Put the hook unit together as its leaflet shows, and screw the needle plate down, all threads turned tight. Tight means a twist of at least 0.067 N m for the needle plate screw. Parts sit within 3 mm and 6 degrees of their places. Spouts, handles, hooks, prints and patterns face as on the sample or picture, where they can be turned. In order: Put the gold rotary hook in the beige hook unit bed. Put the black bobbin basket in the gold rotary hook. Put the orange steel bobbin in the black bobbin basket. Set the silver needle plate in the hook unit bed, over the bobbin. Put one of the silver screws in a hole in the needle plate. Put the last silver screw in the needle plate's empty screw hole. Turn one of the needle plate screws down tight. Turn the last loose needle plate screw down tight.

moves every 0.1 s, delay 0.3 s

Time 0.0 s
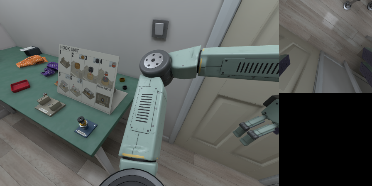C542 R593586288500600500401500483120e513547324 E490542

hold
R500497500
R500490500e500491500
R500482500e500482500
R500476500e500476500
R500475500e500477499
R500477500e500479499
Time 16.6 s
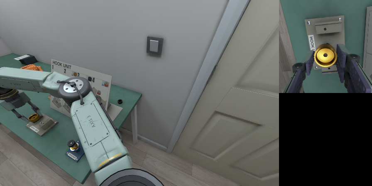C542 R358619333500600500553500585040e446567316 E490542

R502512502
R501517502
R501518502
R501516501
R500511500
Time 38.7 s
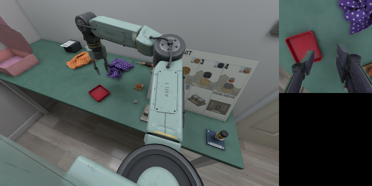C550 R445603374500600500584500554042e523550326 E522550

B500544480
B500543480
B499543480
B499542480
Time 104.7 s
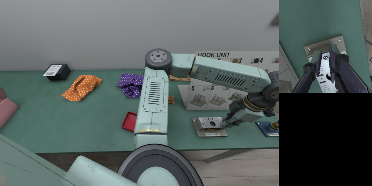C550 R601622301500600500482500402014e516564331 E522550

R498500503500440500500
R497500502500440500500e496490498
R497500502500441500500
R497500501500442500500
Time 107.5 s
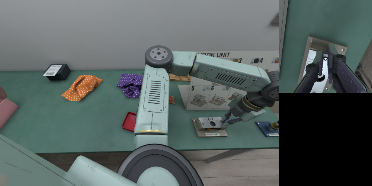C550 R602622301500600500519500402007e516561330 E522550

R498500497500560500500
R498500498500559500500
R497500499500560500500e501512501
R497500499500558501500
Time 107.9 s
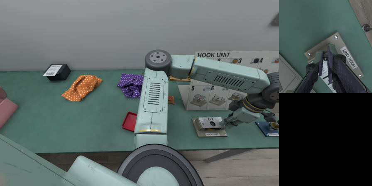C550 R601622300500600500438500422007e516565331 E522550

R497500500500559500500
R497500501500560500500
R497500502500560500500
R497500502500559500500
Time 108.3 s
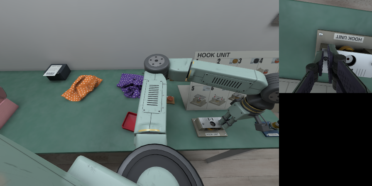C550 R600622299500600500400500497007e516569332 E522550

R498500503500560500500
R499499503501559500500
R499499503501559500500e501508500
R500499503500556500500
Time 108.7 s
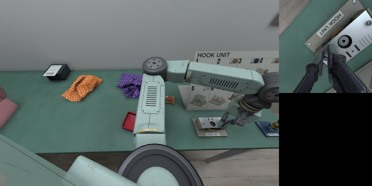C550 R598622300500600500434500575007e515573332 E522550

R500499502500535500500
R500499501500513500500
hold
hold
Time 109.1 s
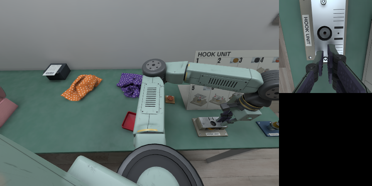C550 R598621301500600500509500600007e515575332 E522550

hold
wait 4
R500499500500498499510
R500498500500493499507
R501497498500473500500
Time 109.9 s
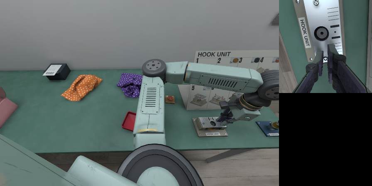C550 R598621301500600500513500599007e515575332 E522550

R501498497500453500500
R501499496500443500500
R501499497500441500500
R502500498500441500500e502496500
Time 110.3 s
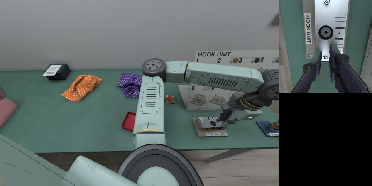C550 R598620301500600500486500599014e515574332 E522550

R503500499500441500500
R503500499500441500500
R503500499500440500500
R503500500500440500500
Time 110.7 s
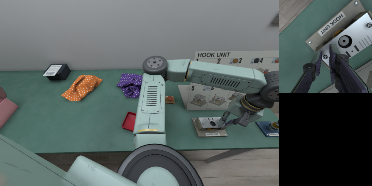C550 R599621300500600500416500554014e515572332 E522550

R503500501500440500500
R503500502500441499500
R503500502500440499500
R502500503500440500500
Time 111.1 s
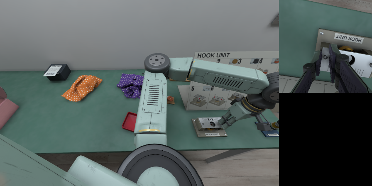C550 R600622300499600500404500471014e516569332 E522550

R501500503500440500500
R500500503500440500500
R500500503500441499500
R500499503500441499500e497492498
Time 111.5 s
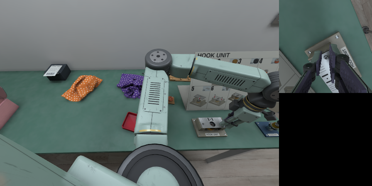C550 R601622301500600500461500408014e516564331 E522550

R499499503500441500500
R498500503500439500500
R497500503500441500500
R497500501500440500500
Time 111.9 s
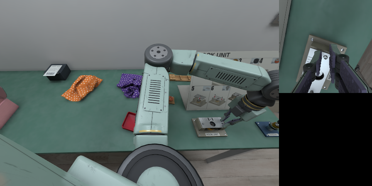C550 R601621302500600500546500411014e516559330 E522550

R497500501500442500500
R496501500500440500500
R497501499500441499500e496501501
R497501498500441500500e497504502
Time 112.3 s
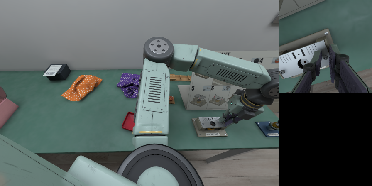C550 R600621303500600500597500478014e514553329 E522550

R497502498500444500500
R498501499500466500500
R500500500500487500500
hold
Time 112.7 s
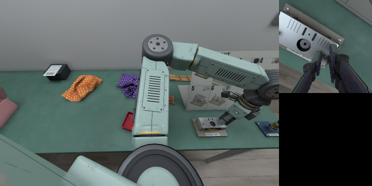C550 R599622302500600500580500560014e513551328 E522550

hold
hold
hold
hold
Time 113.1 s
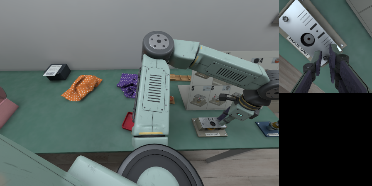C550 R599622302500600500566500575014e513548327 E522550

hold
hold
R500501500500500500486
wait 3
R500499500
hold
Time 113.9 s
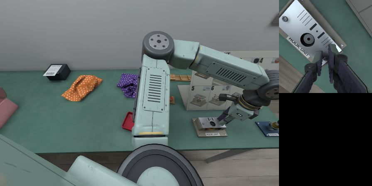C550 R599622302500600500566500575008e513548327 E522550

hold
hold
R501499500500513500500
R502499501500537500500
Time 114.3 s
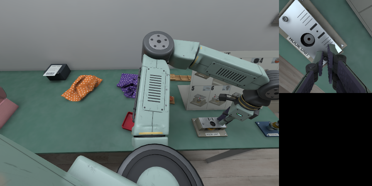C550 R598622302500600500566500575007e513548327 E522550

R502499501500553500500e501518506
R503499501500558500500
R503499500499559500500
R503499499499559500500
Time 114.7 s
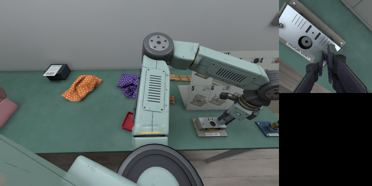C550 R599622302500600500582500557007e513550328 E522550

R503499499500560500500
R503499498500559500500
R502499497499559500500
R502499497499560500500
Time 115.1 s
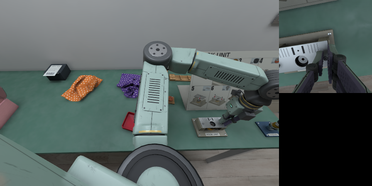C550 R600622303500600500597500474007e514557330 E522550

R501499497500559500500e503514502
R500499496500560500500
R499499497500559500500
R499499497500559500500
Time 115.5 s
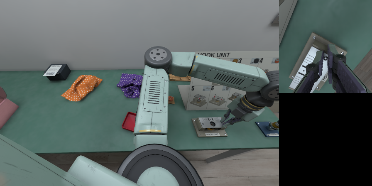C550 R601622302500600500542500409007e516562331 E522550

R498499497500560500500
R498499497500560500500
R497499498500560501500
R497499499500560501500
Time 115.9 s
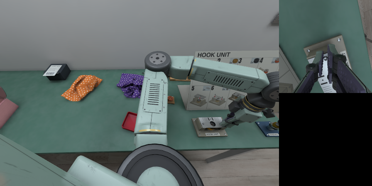C550 R601622300500600500457500410007e516567332 E522550

R496499499500560500500
R496499500500560500500
R497499501500560500500e499510501
R497499501500561500500
